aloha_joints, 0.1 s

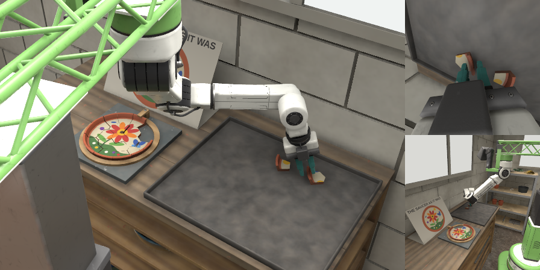R joints -22 45 91 91 -46 -73 91, 690 -320 895, 10 -28 -95, -31 90 -30, 22. Torso joints 594. Base. Camera -504 -438 1970, 72 27 -63, 36 -93 1
[-0.385, 0.794, 1.589, 1.590, -0.804, -1.270, 1.595, 0.24, 0.594, 0.000, 0.000, 0.000]

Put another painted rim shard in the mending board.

[-0.375, 0.786, 1.589, 1.567, -0.798, -1.253, 1.604, 0.24, 0.594, 0.000, 0.000, 0.000]
